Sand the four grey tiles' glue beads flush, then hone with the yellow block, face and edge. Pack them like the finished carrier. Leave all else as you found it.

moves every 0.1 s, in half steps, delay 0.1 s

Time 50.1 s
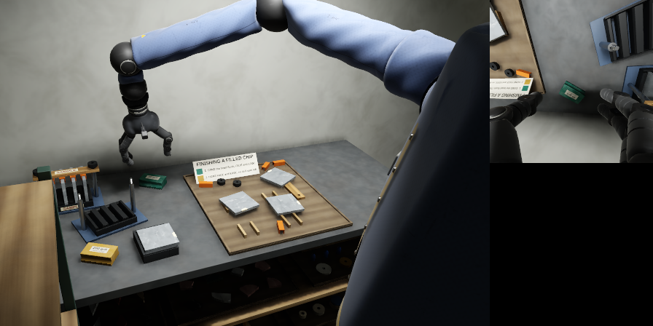C527 R426662567507595532400509496101t500437676i515561678m485561678e521535541

R484590567520562521500
R493576546512536514500
R502554524507512507500
R504530510
R504514501
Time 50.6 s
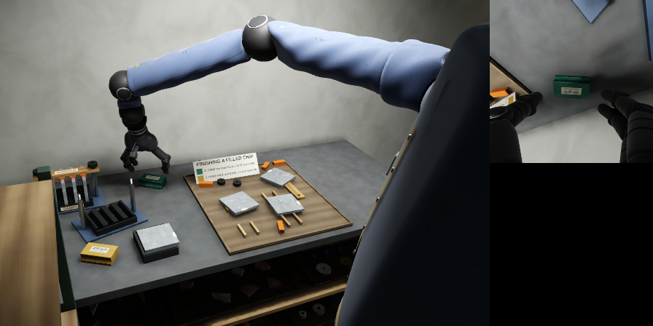C527 R424677577507593537402500519101t500437676i515561678m485561678e517550538

R502506498
hold
hold
R501498496
hold
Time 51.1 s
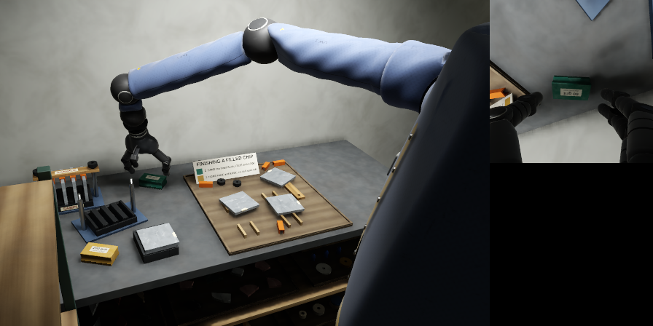C527 R424678577507593537402500519101t500437676i515561678m485561678e517551538

hold
R505514503
R505534507
R505544509
R504538512
R504534512500500500500
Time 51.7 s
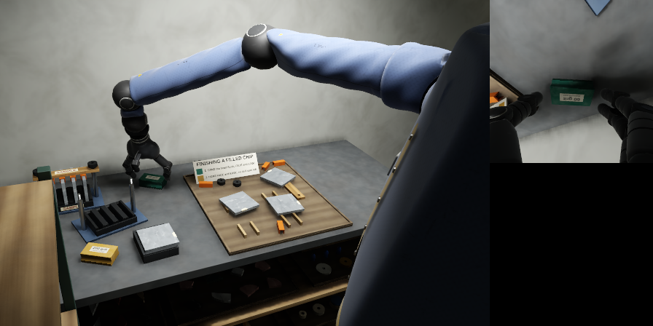C527 R425686579507593537402500519101t500437676i515561678m485561678e516558537

R504524510
R505514503
hold
hold
hold
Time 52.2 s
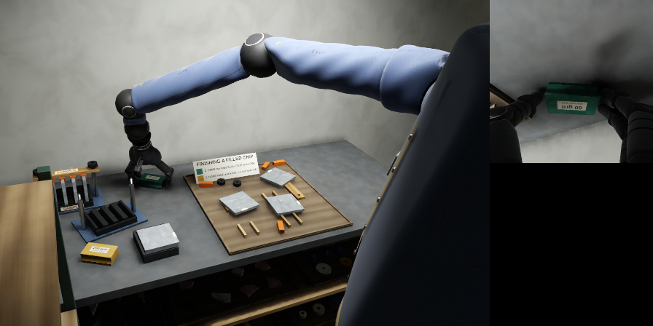C527 R425691581507593537402500519101t500437676i515562678m485561678e516561537

hold
Rt500506500i500495500m500496500
Rt500507500
Ri500495500m500496500
R501496496t500502500i500494500m500496500
Rm500495499
Ri500494500m500495499
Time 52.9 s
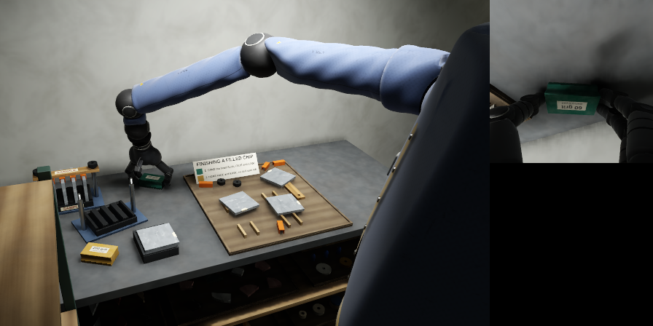C527 R425691581507593537402500519090t500443676i515556678m485556678e516561537

Rt500502500i500494500m500495500
Rt500505500i500495500m500494500
Rt500501500i500495500
Rt500504500i500497500m500497500
Rt500515499i500489499m500490499
Rt500525497i500482498m500483498
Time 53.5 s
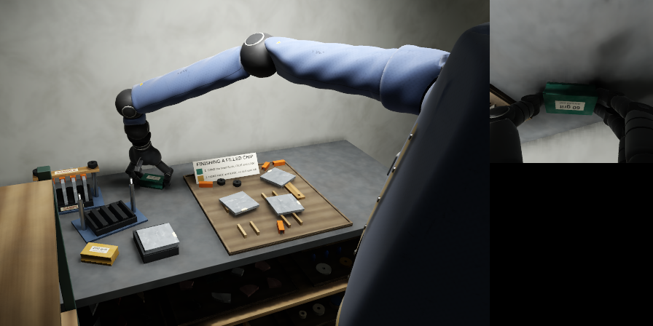C527 R425691581507593537402500519081t500446676i515550678m485550678e516561537

Rt500528496i500480498m500479498
Rt500528495i500477497m500477497
Rt500527495i500476497m500476497
hold
hold
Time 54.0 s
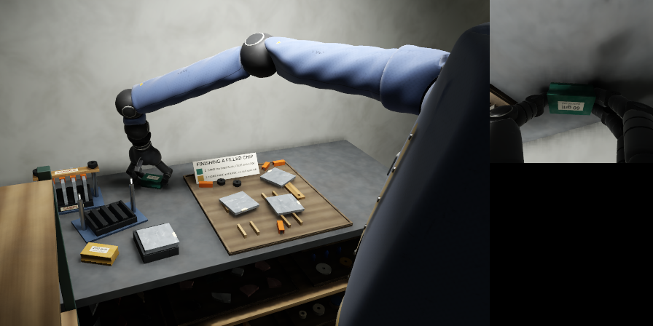C527 R425691581507593537402500519068t500453676i515544678m485544678e516561537

R501472496
R504444489500496498500
R513420470493474495500
R524410444485448492500t500526495i500479496m500478496
R529404429480430491500e568410548
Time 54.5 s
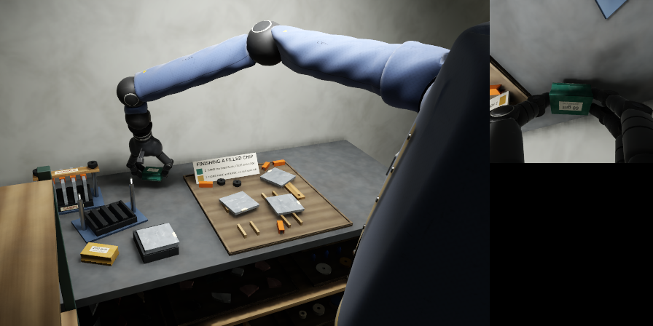C527 R427677575503594533400503499062t500456676i515541678m485541678e524548544

R534408418481422493500e570416544
R538422405481418493500e571434540
R540442395483416495500e570452536
R541464386486418500500e568464532
R546484381488420502500e565480530
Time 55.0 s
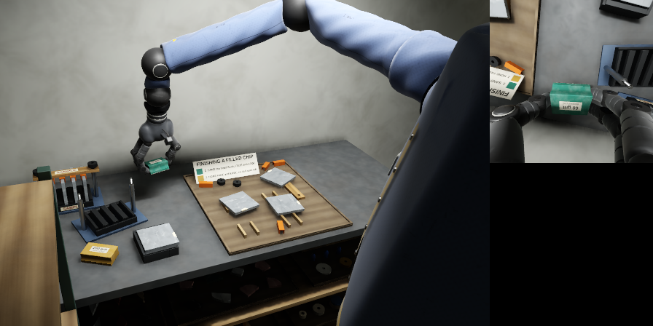C527 R437659549488598516428503430060t500457676i515540678m485540678e545529555

R548494379490420504500e559492527
R546500379491420507500e554498524
R546508379494420511500e550508523
R546518379496418515500e546516521
R545528384499420518500e542524520
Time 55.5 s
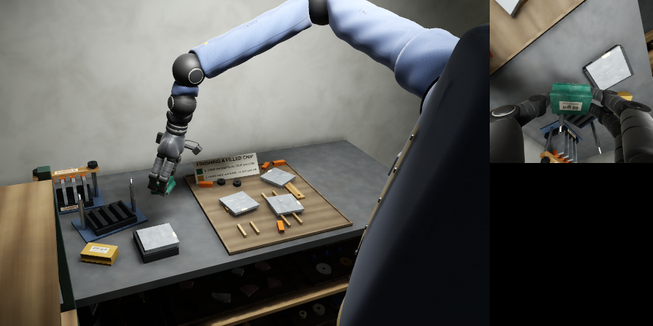C527 R450660518475597497495496400060t500457676i515540678m485540678e559527562

R542536392501424520500e533534517
R533534414500440516500e525538514
R523526440500458512500e525546514
R513516466499474508500e529546516
R507508481499486504500e524536512
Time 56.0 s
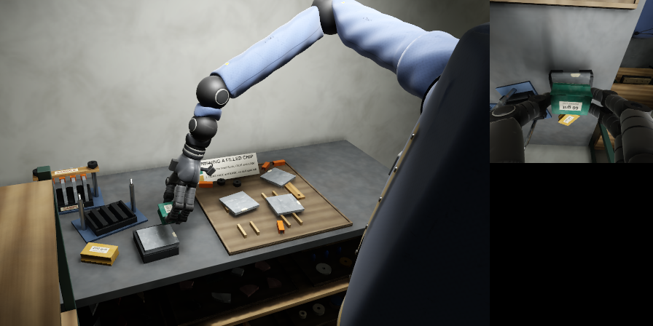C527 R457668498467593485543500410060t500457676i515540678m485540678e565536565

hold
R501498494
hold
hold
hold
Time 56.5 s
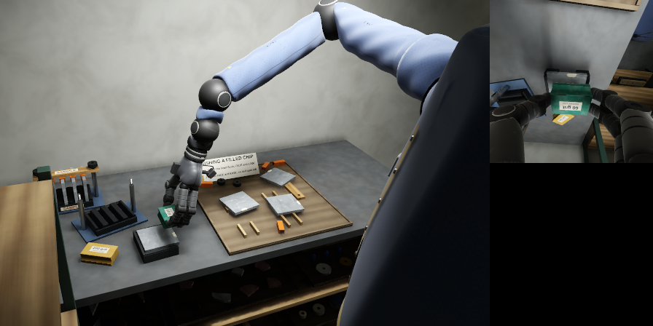C527 R457668497467593483545500411060t500457676i515540678m485540678e566538566

hold
hold
hold
R500498498
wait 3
R504522497500500502500
R506546499
R508552501
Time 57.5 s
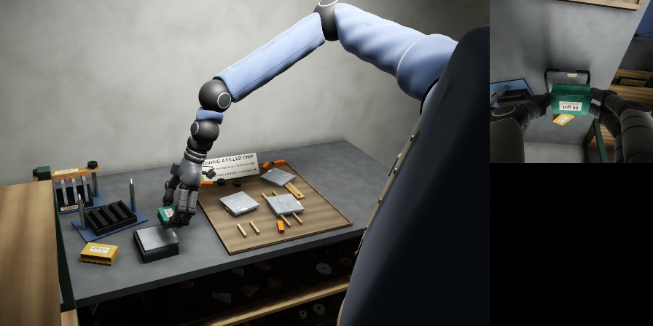C527 R458672497466593483545500411060t500457676i515540678m485540678e566542566

R506544501
R506534499498500500500
R502522498e498514500
R502510498
hold
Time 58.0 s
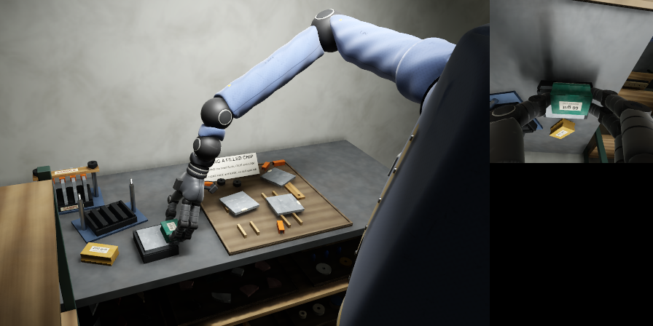C527 R458682498466592482545499411060t500457676i515540678m485540678e565546566

hold
hold
R511504478
R515506469
R497506505
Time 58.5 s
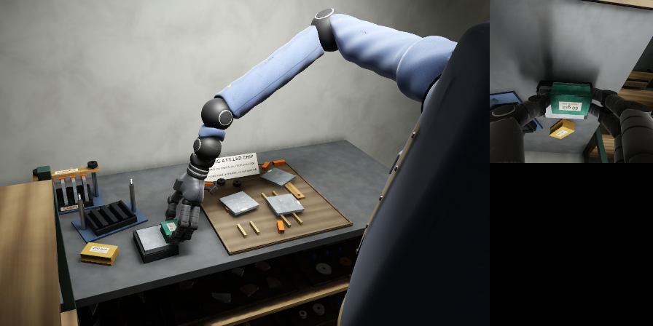C527 R459682496466592482545499411060t500456676i515539677m485539678e565547566

R480506542
R496506511
R520506462
R508506487e496502499
R487506530e500498500
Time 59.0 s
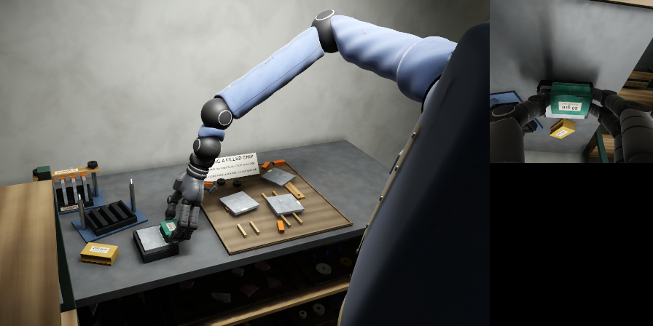C527 R459682496466592482545499411060t500456676i515539677m485539678e565547566

R497506507
R520506462
R508506489
R485506533e500502500
R497506509e496502499
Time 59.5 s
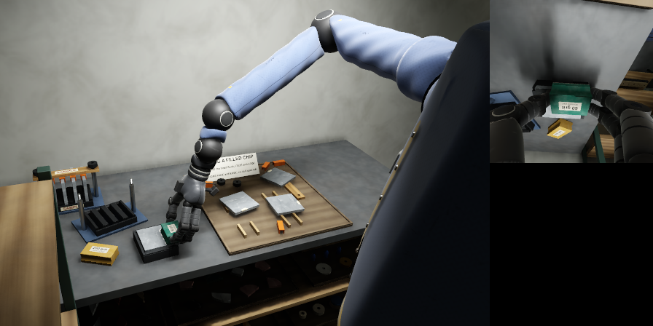C527 R458682498466592482545499411060t500457676i515540677m485540678e566547566

R518506463e491506497
R508506487
R487506530
R499506508
R520506462
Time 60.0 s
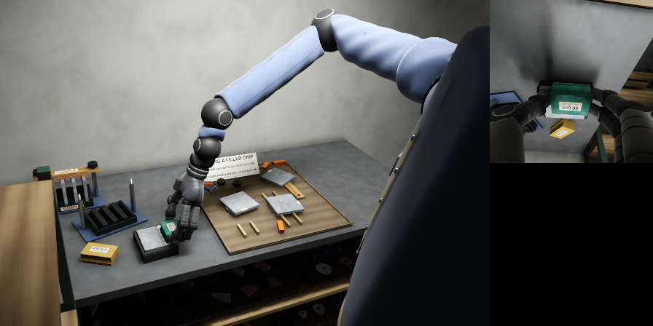C527 R457682500466592482545499411060t500457676i515539677m485539678e566547566

R508506487e496502499
R485504531
R497506509
R520506462
R508506487
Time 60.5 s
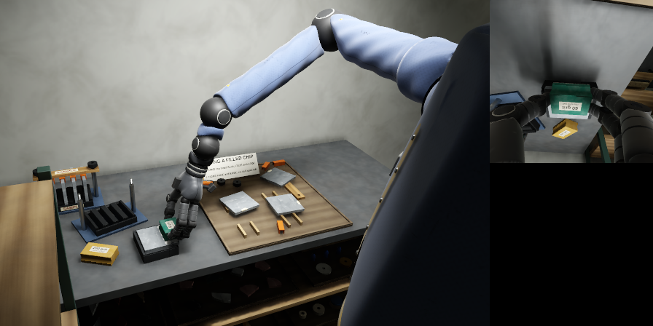C527 R459682496466592482545499411060t500456676i515539677m485539678e565547566

R485504531e500502500
R497506509e496502499
R520506462
R508506487
R487504530
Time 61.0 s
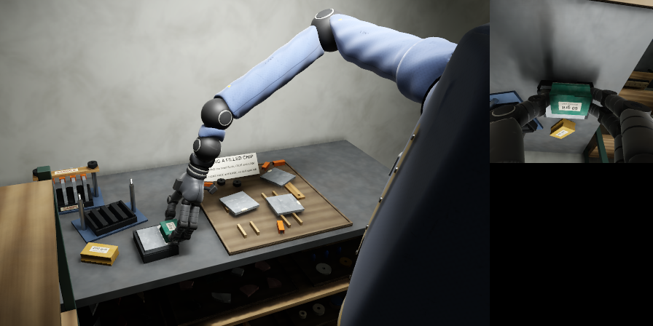C527 R459682496466592482545499411060t500456676i515539677m485539678e565547566

R497506509
R518506463e491504497
R508504487
R487504530
R497506507
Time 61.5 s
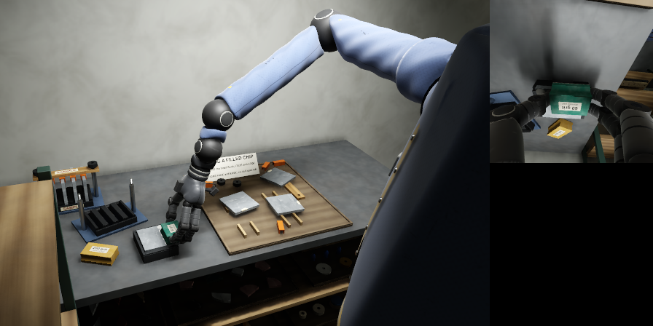C527 R458682499466592482545499411060t500457676i515539677m485539678e566547566

R520506462
R508504487
R487504532e500500500
R497506509e496498499
R518506463
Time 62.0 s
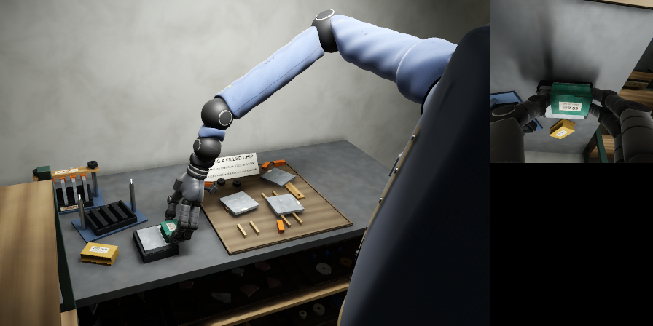C527 R457682500466592482545499410060t500457676i515539678m485539678e565546566

R508504487
R487504530
R497506507
R520506462
R508504487e496504499
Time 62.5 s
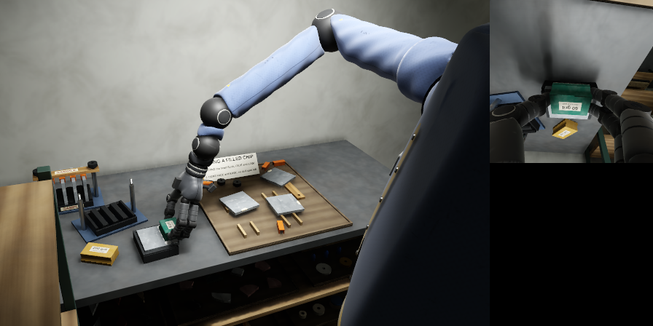C527 R458682498466592482545499411060t500456676i515539677m485539678e566547566

R485504531
R497504507
R520506462
R508504489e496502499
R484504537
